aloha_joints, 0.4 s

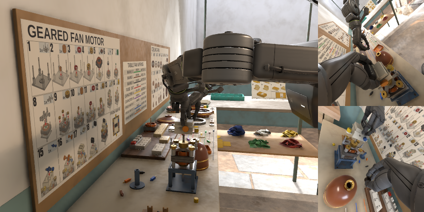R joints 129 66 -147 122 -94 25 -172, 463 -223 203, 4 4 -100, 71 70 6, 8, tips 13 30 104, 20 51 105, 5 50 105, -9 36 47, -18 35 43. L joints 96 28 -100 97 113 -47 -30, 476 -33 240, -1 -3 -100, 0 100 -3, 37, tips 12 -14 104, 20 -64 105, 5 -64 105, -9 -36 47, -18 -35 42. Torso joints 766. Camera 385 840 453, 20 -96 -18, -98 -20 0
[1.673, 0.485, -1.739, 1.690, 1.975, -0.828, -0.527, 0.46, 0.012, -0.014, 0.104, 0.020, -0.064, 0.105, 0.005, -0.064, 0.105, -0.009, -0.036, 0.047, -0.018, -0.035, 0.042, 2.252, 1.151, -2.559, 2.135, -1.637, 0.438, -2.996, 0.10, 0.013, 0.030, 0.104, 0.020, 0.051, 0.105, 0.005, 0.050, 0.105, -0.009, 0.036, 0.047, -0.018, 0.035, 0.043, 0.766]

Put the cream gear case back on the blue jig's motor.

[1.638, 0.469, -1.751, 1.666, 1.961, -0.820, -0.538, 0.27, 0.014, -0.032, 0.101, 0.019, -0.054, 0.103, 0.005, -0.054, 0.102, -0.009, -0.035, 0.047, -0.018, -0.035, 0.043, 2.252, 1.151, -2.560, 2.136, -1.637, 0.438, -2.996, 0.00, 0.013, 0.037, 0.101, 0.019, 0.046, 0.104, 0.005, 0.047, 0.104, -0.009, 0.036, 0.047, -0.018, 0.034, 0.044, 0.766]
